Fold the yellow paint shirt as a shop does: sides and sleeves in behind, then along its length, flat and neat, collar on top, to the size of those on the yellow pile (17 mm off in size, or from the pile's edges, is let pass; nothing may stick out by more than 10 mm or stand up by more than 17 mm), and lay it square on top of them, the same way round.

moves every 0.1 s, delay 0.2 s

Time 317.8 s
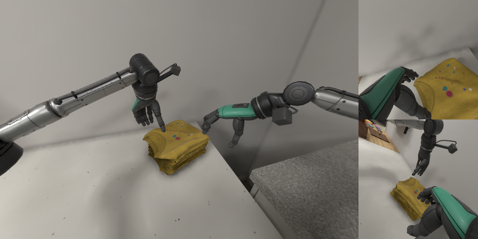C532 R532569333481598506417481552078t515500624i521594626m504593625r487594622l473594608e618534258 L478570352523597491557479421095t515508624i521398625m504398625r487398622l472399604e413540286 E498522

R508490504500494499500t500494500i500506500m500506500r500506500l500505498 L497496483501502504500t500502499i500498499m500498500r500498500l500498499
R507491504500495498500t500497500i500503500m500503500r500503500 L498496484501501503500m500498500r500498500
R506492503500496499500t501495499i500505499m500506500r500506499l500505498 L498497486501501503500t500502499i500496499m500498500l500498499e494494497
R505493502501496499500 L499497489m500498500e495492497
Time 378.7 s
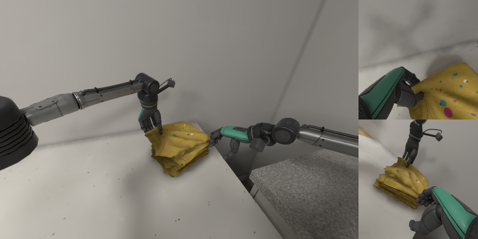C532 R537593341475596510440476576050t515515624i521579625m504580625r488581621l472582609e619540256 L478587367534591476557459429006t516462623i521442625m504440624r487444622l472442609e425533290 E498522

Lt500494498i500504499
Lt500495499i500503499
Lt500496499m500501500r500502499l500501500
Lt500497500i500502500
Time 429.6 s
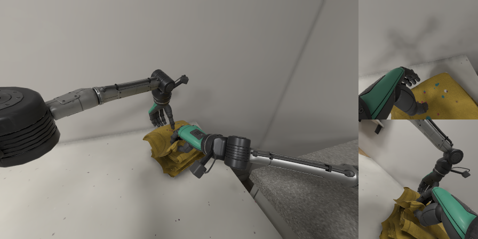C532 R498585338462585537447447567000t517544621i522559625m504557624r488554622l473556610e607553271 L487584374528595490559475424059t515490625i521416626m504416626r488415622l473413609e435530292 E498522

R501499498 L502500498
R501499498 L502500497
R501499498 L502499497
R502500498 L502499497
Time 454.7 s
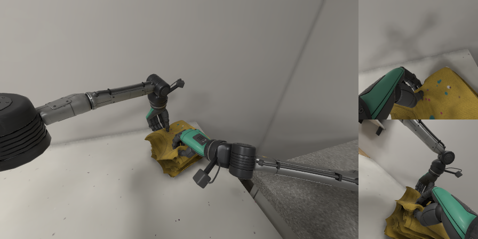C532 R499586335460583539448445566002t516542622i521560625m503560625r487555622l472557609e610554268 L486587370534592483558465426003t516460623i521442625m504442625r487446622l473445609e431533292 E498522

R500501499503500503500 L500500500491499491500t501483493i499512496l500501500
R500500500503500502500 L500501500491500492500m501506498
R500501500502500502500 L500501500493500493500
R500500500502500501500 L500501500495500495500
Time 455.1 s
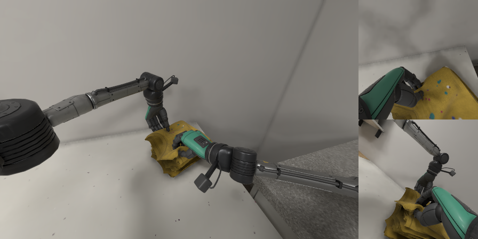C532 R499587334458580542450441563002t516543622i521561625m503560625r487555622l472557609e610557266 L486587370545585472553449433003t516460623i520442625m504442625r487447622l472445609e434536292 E498522

R500501500501500501500 L500500500497500497500t501482493i500512496r500502500
hold
hold
Li500513495m500506497l500501500
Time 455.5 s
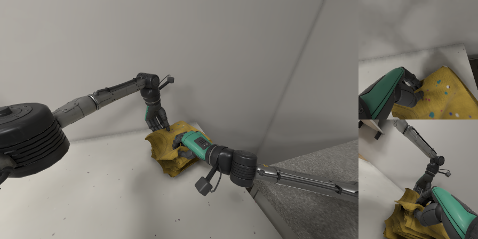C532 R499587335457579544451439562002t516543622i521561625m503560625r487555622l472557609e610558266 L486587370551579466550441436003t516460623i520442626m505443625r487447622l472446609e436537293 E498522

hold
hold
Lt501481492
hold
L500499500
hold
L500499500
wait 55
R500499499 L499499500500500501500t501484494i499511496m500505498r501500500l500499500
L498499501501500503500t499494498i499505498m500501499r500496500l500495500
L498499502506500507500t499504500i499499499m500497500r500492500l499492500
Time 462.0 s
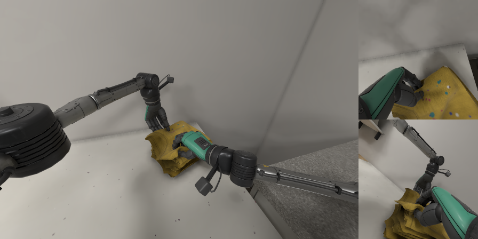C532 R499587335457579544451439562002t516543622i521561625m503560625r487555622l472557609e610558266 L486587370550580466550441436003t517461624i522442626m504443625r487448622l472447609e436537293 E498522

R500499500 L499499501511500509500t498505501i500498500m500498500l500494500e486490498
L499499500514500511500t499507501i500496500m500496500r500494500l500494500
L499500499514500511500t499506501l501496500
L500500500513500511500t500505500i500496500m500496500r500496500l500495500
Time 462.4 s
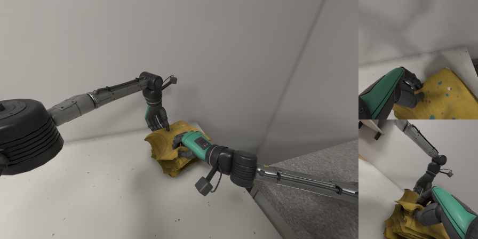C532 R499587335457579544451439562002t516543622i521561625m503560625r487555622l472557609e610558266 L485587371540589477556456430011t515466624i521440625m504440625r487439622l472439609e432534292 E498522

Ri500488496 L500500501512500510500t500502500i500498500m500499500r500498500l500497500
R499498501495500496500t501508497i500491497m501496498r500502499l500501500 L500500501511501508500t500503500i500496500m500497500r500496500l500496500
R499497501490500492500t500498500i500496499m501499499r500505500l500505500 L499501500510501507500t500502500i500498500m500498500r500498500
R499496501487500489500t499491502i500501500m500502500r500507500l500507500 L498500501508500506500t500504500i500495500m500495500r500495500l500495500
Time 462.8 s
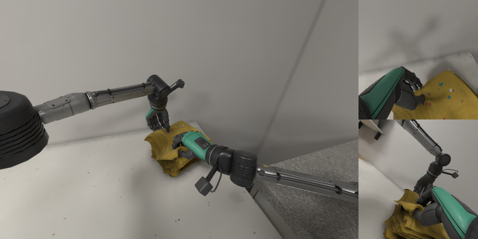C532 R499587335458580542450441564003t516542622i521561625m504560625r487555622l472557609e610556267 L485587372527596493561478424020t515471625i521436625m504436625r487435622l472433609e429531291 E498522

R499499500486500488500t498490502r500506500l500506500 L498501501506500505500t500502500i500498500m500498500r500498500l500498500
R500499500486500488500t499489502i500504500m500504501r500505500l500505500 L499500501505500505500t500506500i500495500m500495500r500495500l500495500
R501500499486500489500t500494501m500502500 L499500501505500504500t500503500i500498500m500498500r500498500l500498500
R501500499487500490500t500495500i500504500m500504500r500504500l500504500 L499500502504500503500t500507499i500495500m500495500r500495500l500495500
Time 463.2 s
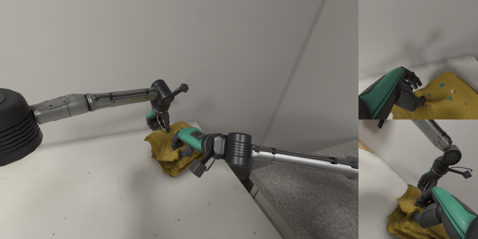C532 R499587334473594523442465574017t515530625i521563625m504563625r487563622l472565609e607546273 L484588373519598504562491422030t515476625i521431625m504431625r487430622l472428609e429530291 E498522

R500500499488500491500t500499500i500502500m500502500r500502500l500502500 L498500502
R500500499490500492500t500496500i500504500m500505500r500505500l500505500 Lt501505500
R500501498492500493500t500498500i500502500m500502500r500502500l500502500e490488509
R501501498493500495500t500495500i500505500m500505500r500505500l500505500 Le501496500
